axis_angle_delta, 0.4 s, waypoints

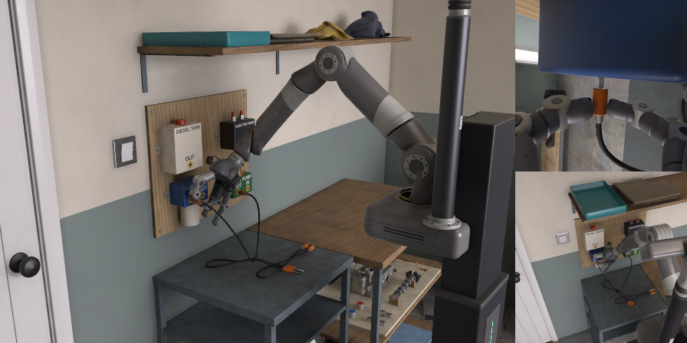R 712 256 1046, 28 70 -66, 9 -70 -71, 11, tips 0 -19 157, 30 95 176, 0 15 161, -30 94 176. Camera -530 1396 1600, 63 -73 -26, -76 -65 -1

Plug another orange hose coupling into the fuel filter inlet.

position: -1.3 0.4 -0.6; rotation: -0.47 0.55 -0.69 0.7; gripper: 2.0; thumb: 0.0 -0.5 0.0; index: 0.0 -0.2 0.1; middle: 0.0 0.4 0.0; ring: 0.0 0.0 0.0
